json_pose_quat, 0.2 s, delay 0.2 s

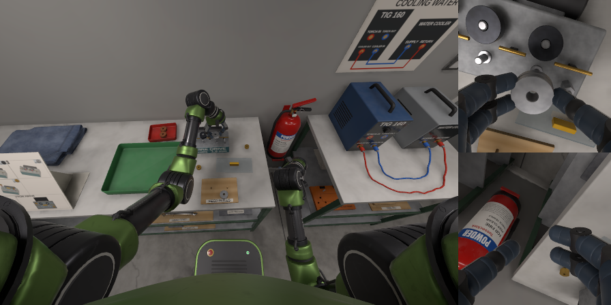R 461 -258 979, 45 -4 -89, -49 82 -29, 27, tips 0 -23 145, 12 22 147, -12 22 146. L 654 68 983, -1 6 -100, 23 -97 -6, 30, tips 0 24 144, 12 -24 146, -12 -24 146. Base. Head 0 57. Camera 104 0 1661, 54 0 -84, 0 -100 0
{"right": {"position": [0.461, -0.258, 0.979], "rotation": [0.216, -0.285, 0.930, -0.090], "gripper": 0.027, "thumb": [0.000, -0.023, 0.145], "index": [0.012, 0.022, 0.147], "middle": [-0.012, 0.022, 0.146]}, "left": {"position": [0.654, 0.068, 0.983], "rotation": [0.029, -0.993, -0.117, 0.002], "gripper": 0.030, "thumb": [0.000, 0.024, 0.144], "index": [0.012, -0.024, 0.146], "middle": [-0.012, -0.024, 0.146]}, "base": [0.000, 0.000, 0.000], "head": [0.001, 0.996]}

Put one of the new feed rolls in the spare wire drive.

{"left": {"position": [0.654, 0.068, 0.970], "rotation": [0.030, -0.993, -0.118, 0.003], "gripper": 0.015, "thumb": [0.000, 0.006, 0.138], "index": [0.012, -0.007, 0.141], "middle": [-0.012, -0.009, 0.141]}, "head": [-0.002, 0.994]}
